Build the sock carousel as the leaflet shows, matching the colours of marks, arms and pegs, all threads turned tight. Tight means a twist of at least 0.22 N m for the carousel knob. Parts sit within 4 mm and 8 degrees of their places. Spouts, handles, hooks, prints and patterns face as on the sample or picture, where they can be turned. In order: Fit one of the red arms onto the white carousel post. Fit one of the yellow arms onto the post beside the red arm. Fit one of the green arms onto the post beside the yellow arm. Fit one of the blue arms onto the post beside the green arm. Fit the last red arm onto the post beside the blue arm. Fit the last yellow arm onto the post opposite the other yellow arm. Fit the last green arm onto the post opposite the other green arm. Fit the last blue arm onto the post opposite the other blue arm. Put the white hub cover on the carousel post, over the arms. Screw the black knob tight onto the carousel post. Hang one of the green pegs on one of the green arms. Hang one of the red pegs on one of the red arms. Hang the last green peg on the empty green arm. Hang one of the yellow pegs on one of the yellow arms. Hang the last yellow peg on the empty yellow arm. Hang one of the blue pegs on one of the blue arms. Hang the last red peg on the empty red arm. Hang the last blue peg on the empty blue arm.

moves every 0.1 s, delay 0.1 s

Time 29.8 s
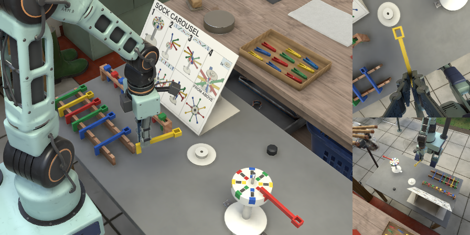C545 R483735465499600501539501408007e438602423

R549484480499510499500
R550484480499510499500
R550484481500509499500
R550484482500509499500
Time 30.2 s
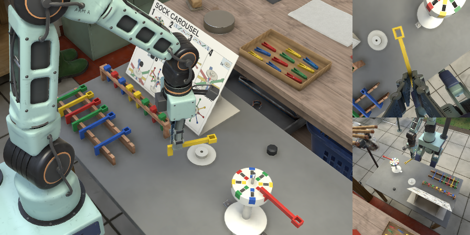C545 R505728456499600501525501403007e443603425

R548484482499510499500
R549484482499510499500
R550485482500510499500e524509516
R550487482500510499500
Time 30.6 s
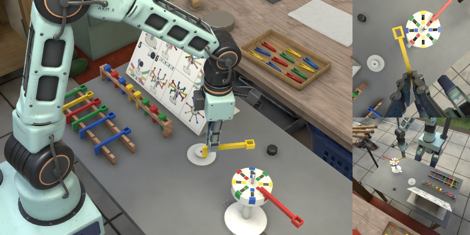C545 R527720448499600500510500400007e453607431

R550489483500509499500
R551493482500509499500
R550502481500509499500
R546512483500507499500
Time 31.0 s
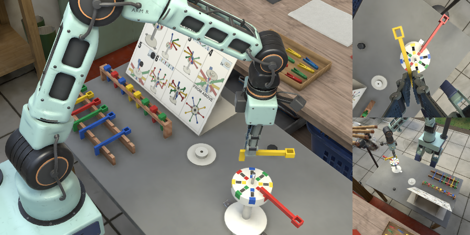C545 R549718440499600500496500400007e468614436

R535524488500504499500
R520531493500502499500
R509527497
R502519500
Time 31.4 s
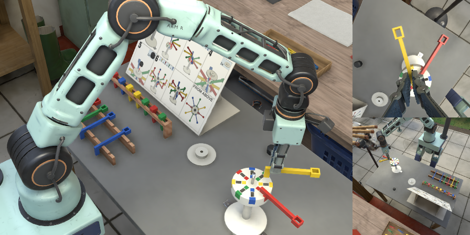C545 R560729436499600500492500400007e480622438

R499509500
hold
hold
R501501500
R501503500
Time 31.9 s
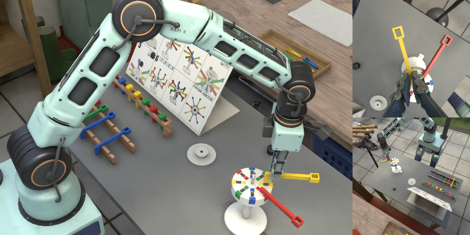C545 R559731436500600500492500400007e481623439

R501506500500501500500
R500508500
R500509500
R500510500
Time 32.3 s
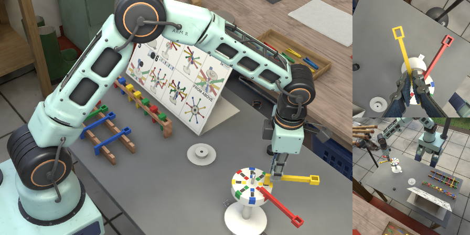C545 R560734436500600500491500400007e482624439

R500511500
R500511500
R500509500
R500507500
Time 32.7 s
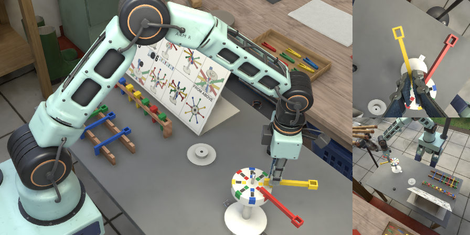C545 R560739436500600500491500400007e484625440

hold
R500502500
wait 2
R500502500500500500517
hold
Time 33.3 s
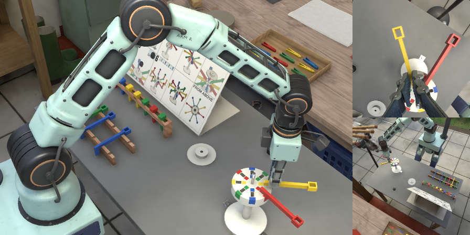C545 R560740436500600500491500400007e484626440

hold
hold
hold
hold
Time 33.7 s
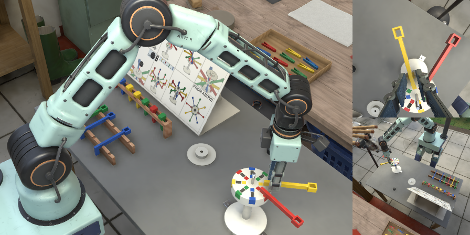C545 R560740436500600500491500400024e484626440

R500496501
R500490500
R497481502
R490473506
R479473513500499500500
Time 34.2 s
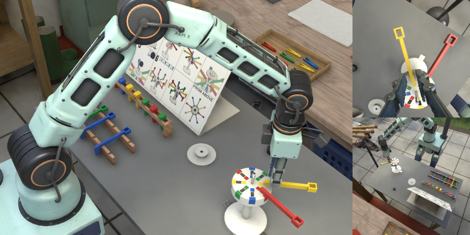C545 R559734437500600500491500400024e480622439

R466481522500497500500
R458493526499495500500
R455501528499494501500
R454506529500493501500
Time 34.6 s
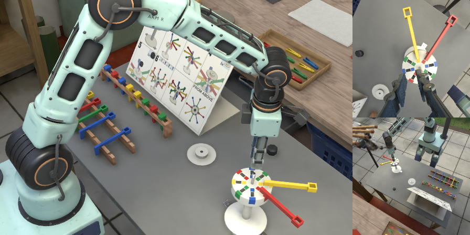C545 R543728447501600500496500400024e465613439

R454509529500492501500
R454510529500492501500
R454511529500491501500
R454511529500491501500
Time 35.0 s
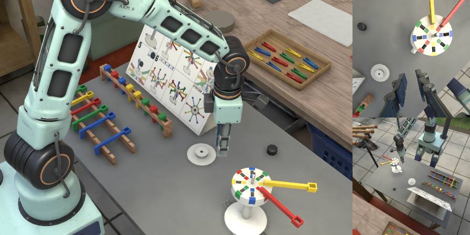C545 R523732459501600500508500400024e454609438

R453510529500492501500
R454510529500492500500
R455510528501492500500
R455510529501491501500
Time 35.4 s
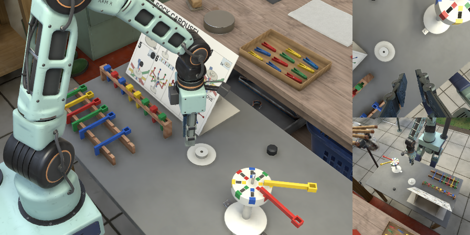C545 R502737472501600500521499402024e446607438

R455510529500491501500
R455510528500492501500
R454510528500492501500
R454510529500492500500e486502513
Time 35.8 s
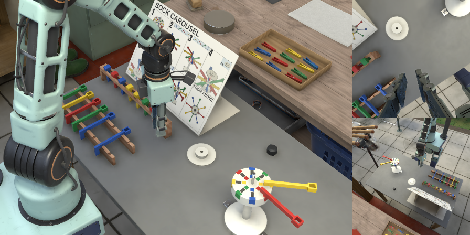C545 R482741485500600500534499406024e441607441

R454511530501491500500e485504515
R455511529501491501500
R455510528500492501500
R454510529500492501500
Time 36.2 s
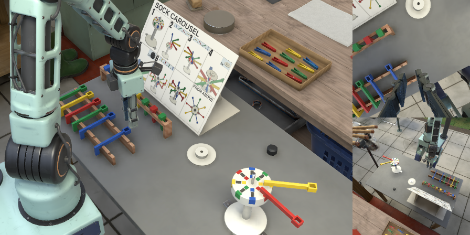C545 R462746497501600500546499411024e435609448

R454510530501492500500
R455511529501492500500
R456512528500491501500
R457514528501492501500
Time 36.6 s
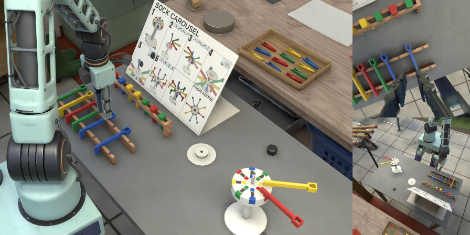C545 R441751510501600500556499417024e428613458

R458518527501494501500
R463525523501496500500
R473532518501497500500
R483530511
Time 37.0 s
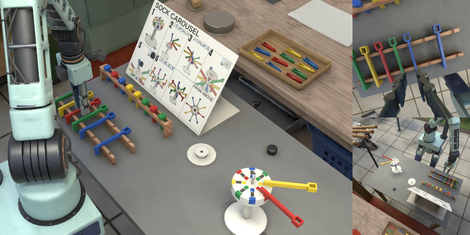C545 R423760521501600500563499423024e421622469

R493523505
R500513501
hold
hold
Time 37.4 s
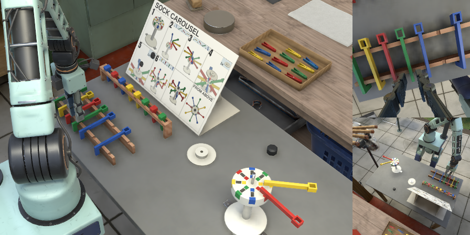C545 R420769523500600500564500423024e420626474

hold
R500500500
R500502500
R500504500
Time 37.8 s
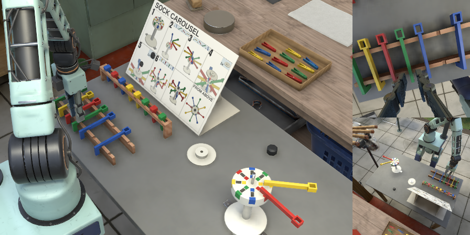C545 R420769523500600500564500423024e420626474

R500507501
R500510501
R500511500
R500508500
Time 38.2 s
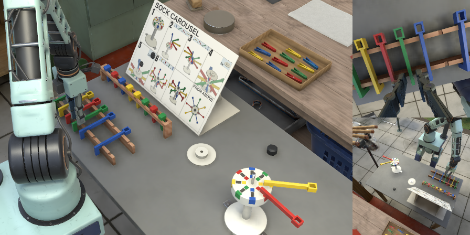C545 R420773523500600500564500423024e420628476

R500505500
hold
hold
R500501500500500500476
hold
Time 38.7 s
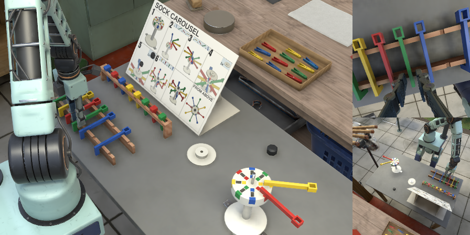C545 R421774523500600501564500423024e420629477

hold
hold
hold
hold
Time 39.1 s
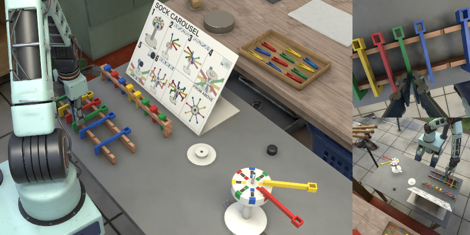C545 R421774523500600501564500423007e420629477

hold
hold
R500493500
R500485500
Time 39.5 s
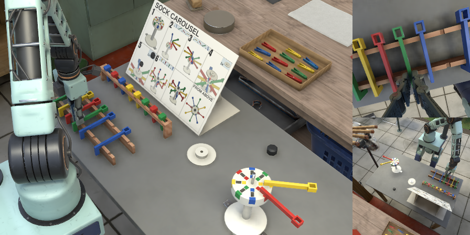C545 R421774523500600500564500423007e420629477

R503473497
R508463494
R518460487
R528462480499500500500
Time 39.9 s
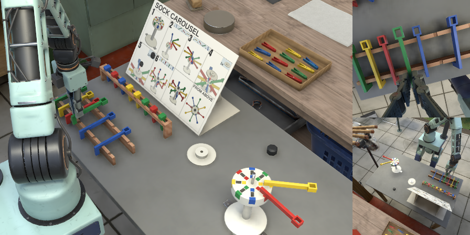C545 R423761521500600501564501423007e423619466

R535469475
R538477473
R540482471
R541486470499500500500
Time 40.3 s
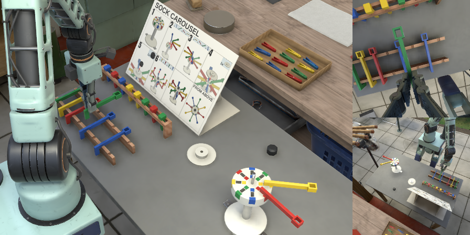C545 R439748510500600501564501423007e430610452

R542489470
R543491470
R543492469
R543492469
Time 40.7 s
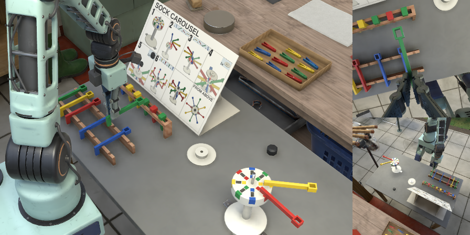C545 R458743497500600501564501423007e437607442

R543492470
R543491471
R543491471
R544491471500500500500
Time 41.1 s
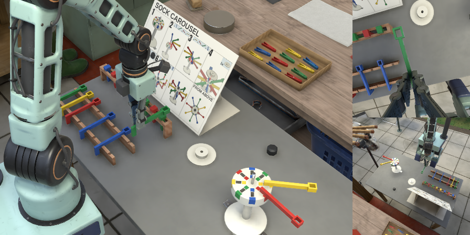C545 R478739483500600500564500423007e441605436

R544492471
R546492471
R545492472
R545492473
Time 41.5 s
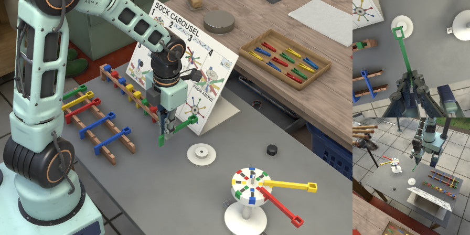C545 R497736471499600501564501423007e447605433

R546492474e515504505
R547492474
R547492476
R547492477
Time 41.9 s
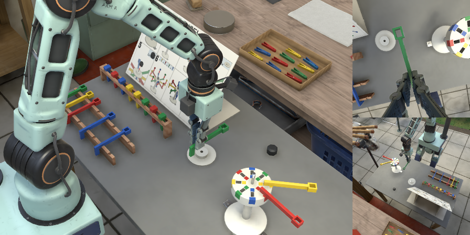C545 R518732459499600500564501423007e455608435

R549492479
R550493481
R550494484
R550494485
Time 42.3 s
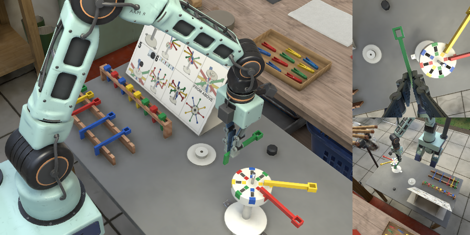C545 R539729450499600500564501423007e468614437

R542499488
R531506491
R517510495
R506511499
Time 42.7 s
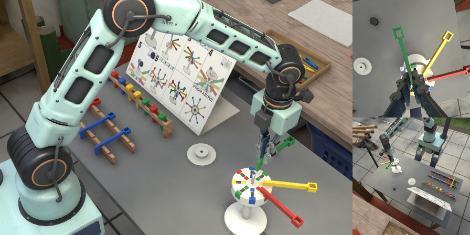C545 R556729445499600500564500423007e479621438

R500507500
hold
hold
hold
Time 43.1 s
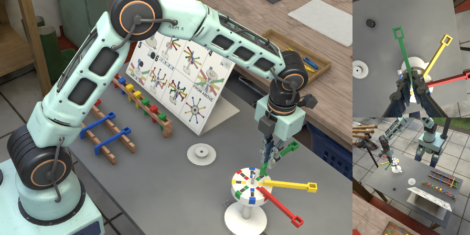C545 R557732445500600500564500423007e479621438

R501502501
R501503502
R501505501
R500507501
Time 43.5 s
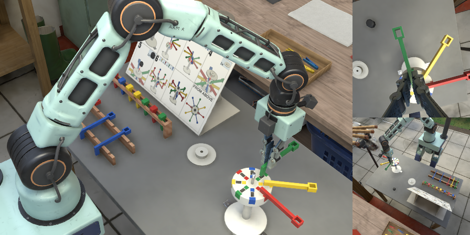C545 R557733446500600500564500423007e480622439

R500510500
R500511500
R500512500
R500511500
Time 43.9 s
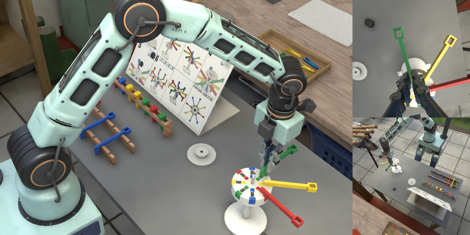C545 R557737446500600500564500423007e482623439

R500508500
R500506500
R500504500
hold
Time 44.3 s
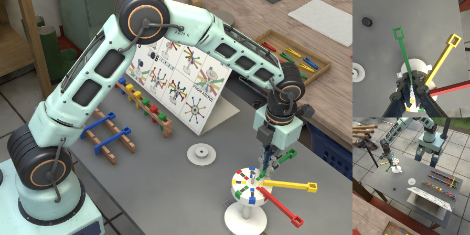C545 R557740446500600500564500423007e483624440

hold
R500502500500500500517
hold
hold
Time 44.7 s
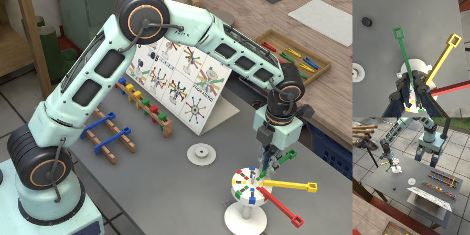C545 R557741446500600500564500423019e483624440

hold
R500497500
R500491500
R495485502
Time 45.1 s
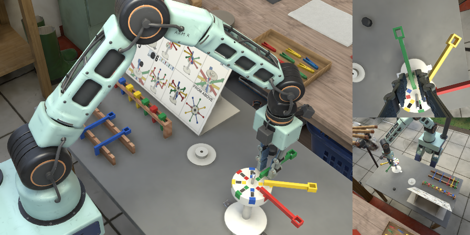C545 R557739446500600500564500423024e482624439

R486482506
R474487512
R463497518
R454504522
